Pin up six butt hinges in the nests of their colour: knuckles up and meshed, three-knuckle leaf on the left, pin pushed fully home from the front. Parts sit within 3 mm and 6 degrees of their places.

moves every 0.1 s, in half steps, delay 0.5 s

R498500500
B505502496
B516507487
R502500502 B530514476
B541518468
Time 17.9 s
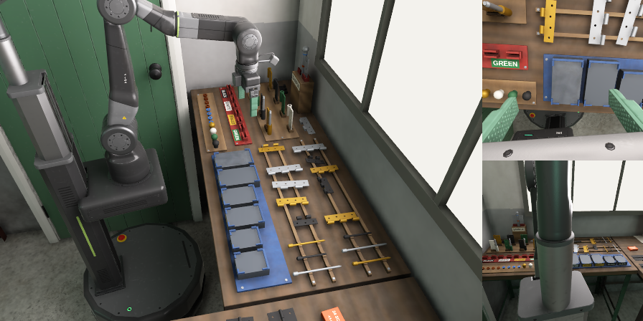C540 R500662513500600500533500406110e412576509

B545519465
B542518467
B532514474
B518508485
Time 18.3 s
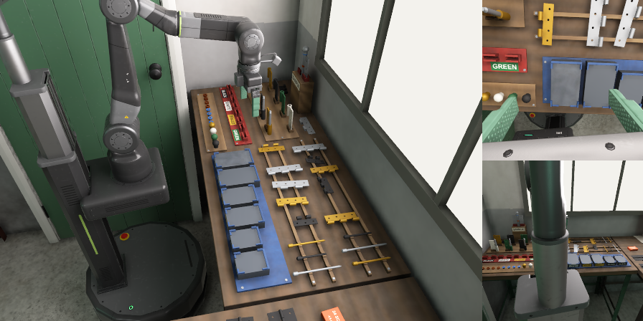C540 R503662512500600500531500405110e414576511

hold
hold
hold
hold
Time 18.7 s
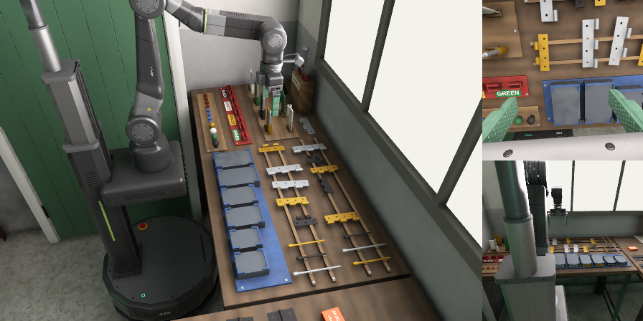C540 R521663514500600500521500402110e431576520

hold
hold
hold
R498500500
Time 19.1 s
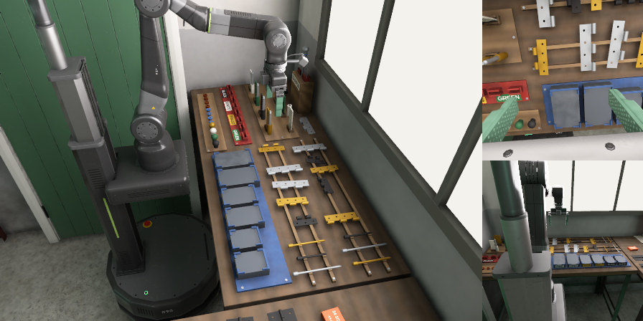C540 R522662513500600500519500402110e434576522

R498508500e500510500
R498524500e500526500
R498540500e500538500
R500548500e502542500
R500550500e504542500
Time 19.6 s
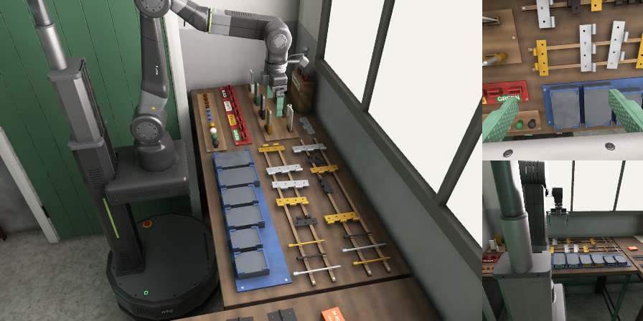C540 R522662513500600500519500402110e435576522

R498542500e500540500
R498538500e498540500
R498530500e498540500
R498518500e496532500
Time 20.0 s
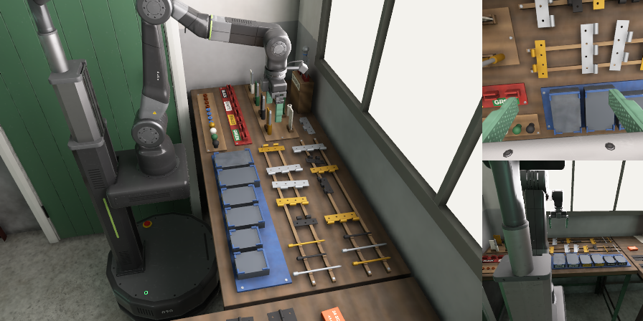C540 R522669513500600500519500402110e435581522

hold
hold
hold
hold
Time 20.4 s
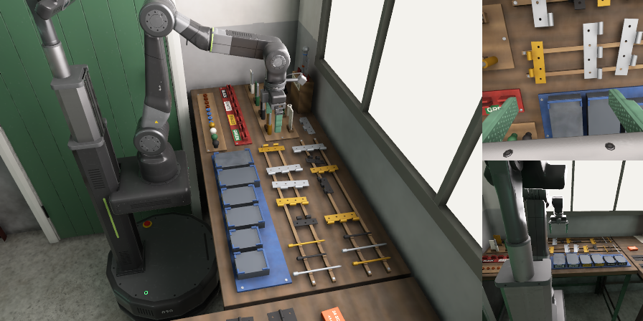C540 R522679513500600500519500402110e435590522

R500500502500500500460
R502500516500500500460
R504502536500500500460
R508506563500500498500
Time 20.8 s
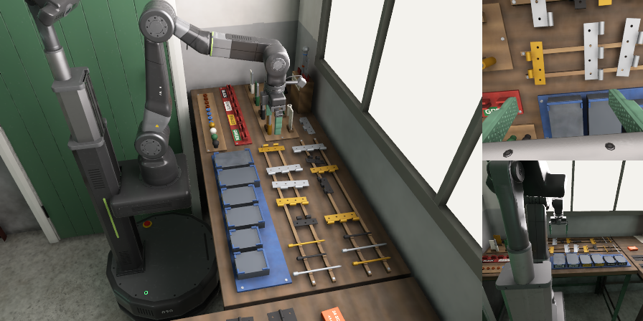C540 R522680513500600500519500402110e435594522

R515510589
R519512613502500498460
R521512627502500496460
R521512631502500496472
R522514633
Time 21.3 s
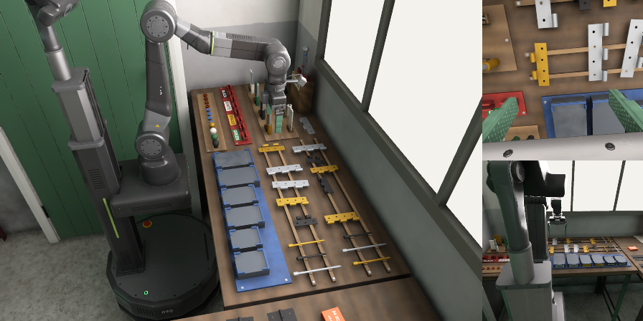C540 R523681517500600500519500402110e435594523

R522514633502500496500
R521512631
R521510631504500496500
R523512630
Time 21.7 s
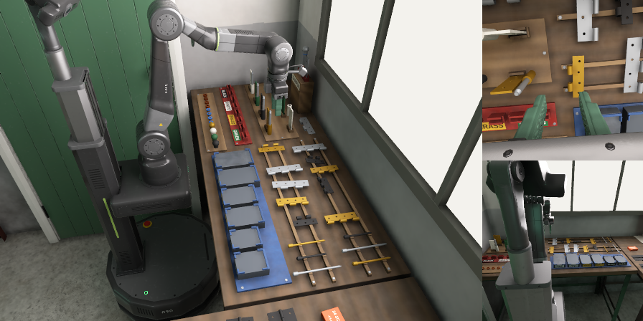C540 R527683540502600500519499402029e439595529

R521512631502500496500
R522514633
R521512631502500498500
R523512628504500496500
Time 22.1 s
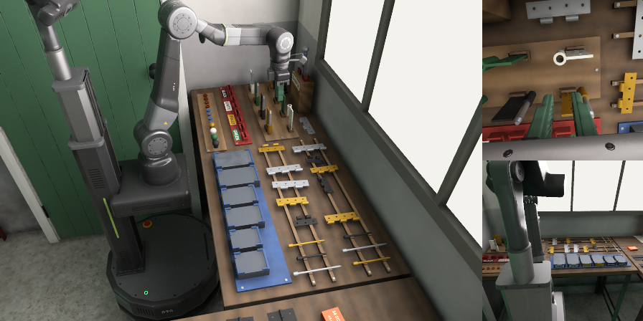C540 R532686570504600500519499402021e447599540

R521512629
R521512629502500496500
R522520622
R519528609502500498500
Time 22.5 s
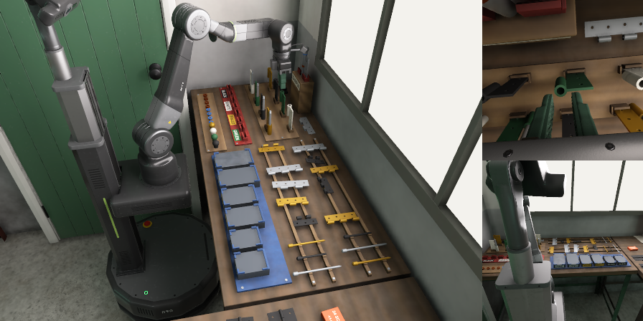C540 R537689599506600500519499402021e455607556

R511548569
R505562530502500498500
R503554506
R500538498
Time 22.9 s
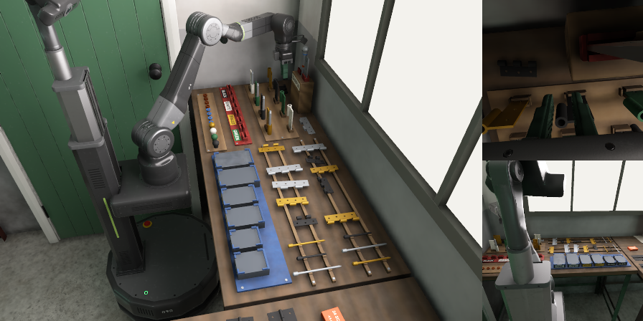C540 R542692628508600501519499402021e463620574

R498518496
hold
hold
hold
